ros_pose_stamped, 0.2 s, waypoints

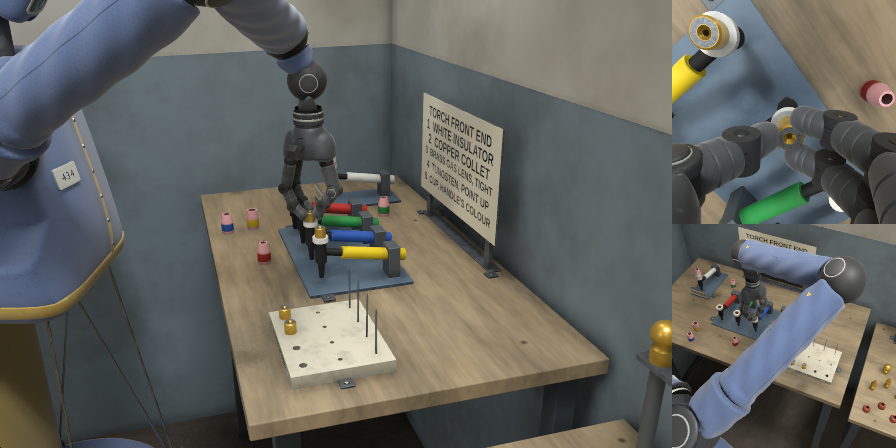R 614 43 136, 0 0 -100, -92 39 0, 5, tips 0 -14 176, 15 14 177, -15 11 177. Base. Camera 732 -1221 611, -5 93 -37, 100 4 -2
pose: {position: {x: 0.6138, y: 0.0427, z: 0.1356}, orientation: {x: 0.553, y: -0.833, z: 0.000, w: 0.002}}
gripper: {position: 0.0045}
thumb: {thumb_x: 0.0000, thumb_y: -0.0145, thumb_z: 0.1756}
index: {index_x: 0.0152, index_y: 0.0137, index_z: 0.1767}
middle: {middle_x: -0.0152, middle_y: 0.0113, middle_z: 0.1766}
base: {forward: 0.0000, left: 0.0000, turn_left: 0.000}

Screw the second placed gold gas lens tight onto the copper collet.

pose: {position: {x: 0.6118, y: 0.0426, z: 0.1356}, orientation: {x: 0.333, y: -0.943, z: -0.001, w: 0.002}}
gripper: {position: 0.0000}
thumb: {thumb_x: 0.0000, thumb_y: 0.0169, thumb_z: 0.1580}
index: {index_x: 0.0152, index_y: -0.0071, index_z: 0.1668}
middle: {middle_x: -0.0152, middle_y: -0.0099, middle_z: 0.1664}
base: {forward: 0.0000, left: 0.0001, turn_left: 0.001}
